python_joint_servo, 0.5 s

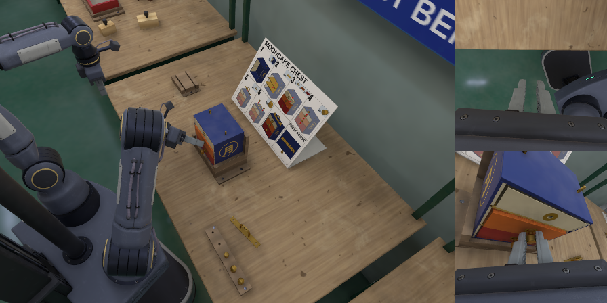R joints -41 49 5 102 -76 85 90, 471 -62 131, 55 -66 -51, -26 -72 64, 14. L joints -16 -1 -9 99 -20 85 -15, 363 270 260, 0 0 -100, -42 -91 0, 16. Torso joints 492. Base. Camera 27 -556 1023, 44 36 -82, 64 -77 0
right.servo_j([-0.717, 0.849, 0.089, 1.785, -1.330, 1.483, 1.572])
right.gripper.move(0.014)
left.servo_j([-0.284, -0.020, -0.159, 1.725, -0.356, 1.485, -0.266])
left.gripper.move(0.016)
torso.move(0.492)
base.move(0.000, 0.000, 0.000)

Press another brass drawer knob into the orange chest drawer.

right.servo_j([-0.709, 0.848, 0.084, 1.777, -1.337, 1.476, 1.561])
right.gripper.move(0.000)
